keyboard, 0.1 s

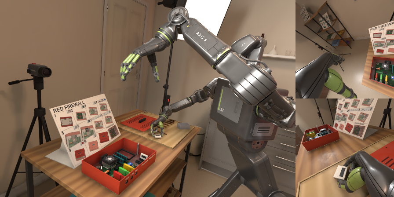R 125 544 1136, 15 71 -69, -98 -1 -22, 24, tips 15 20 124, 15 73 125, 6 44 72, -10 40 64, -21 39 58. L -14 90 617, 0 100 0, 97 0 23, 96, tips 15 12 123, 21 -106 124, 4 -106 125, -13 -107 122, -28 -104 102. Base. Camera 568, 3 25 97, 99 -11 0

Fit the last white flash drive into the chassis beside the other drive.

R> r1 x15 thumb 0 1 0 middle 0 0 -1 ring 0 0 -2 little 0 1 -1
